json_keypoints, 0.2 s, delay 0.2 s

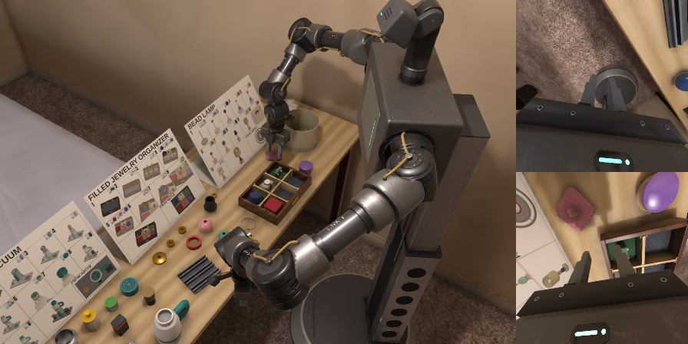R 390 -391 99, 0 0 -100, -86 51 0, 42. L 457 302 133, 0 0 -100, 8 -100 0, 20. Base. Camera 378 1030 1410, 4 -70 -71, -100 -6 1
{"right": {"points": [389.4, -391.1, 219.1, 416.3, -406.4, 99.1, 363.1, -375.0, 99.1]}, "left": {"points": [456.7, 302.7, 252.5, 458.1, 282.7, 132.5, 455.1, 322.3, 132.5]}, "base": [0.0, 0.0, 0.000]}

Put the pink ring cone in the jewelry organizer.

{"right": {"points": [391.4, -468.0, 206.5, 416.9, -482.6, 86.5, 366.2, -452.8, 86.5]}, "left": {"points": [456.7, 303.1, 252.2, 458.2, 283.1, 132.2, 455.1, 322.7, 132.1]}}
